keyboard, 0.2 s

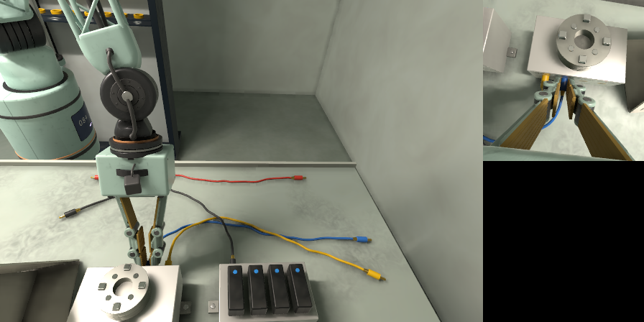R -165 534 283, 2 92 -39, -100 0 -6, 13. Camera 599, 4 66 75, 100 -6 0

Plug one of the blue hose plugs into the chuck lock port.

> r1 w3 z17
